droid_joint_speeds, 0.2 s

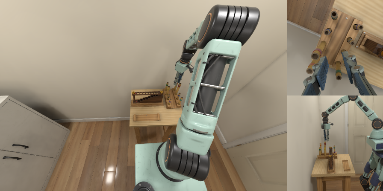R joints 20 36 2 89 -2 55 -55, 550 -176 222, 0 -1 -100, -61 79 -1, 34. Torso joints 411. Base. Camera -5 131 761, 62 -4 -78, -6 -100 0

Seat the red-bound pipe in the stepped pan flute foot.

[0.42, 0.19, 0.44, -0.25, -0.32, 0.09, -1.84, 0.76, 0.000, 0.000, 0.000, 0.00]
